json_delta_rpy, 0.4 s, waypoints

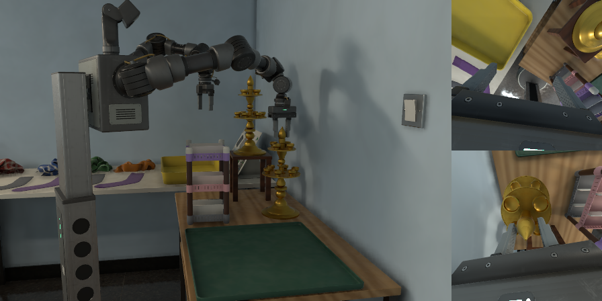R 677 -276 345, 0 0 -100, -98 21 0, 42. L 587 243 438, 0 0 -100, 0 -100 0, 110. Base. Camera -354 -1553 545, 50 85 -16, 86 -51 0

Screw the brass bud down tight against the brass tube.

{"right": {"position": {"x": 0.0, "y": -0.6, "z": 0.1}, "rotation": {"roll": -0.1, "pitch": 0.1, "yaw": 44.8}}, "left": {"position": {"x": 0.0, "y": -0.1, "z": 0.3}}}
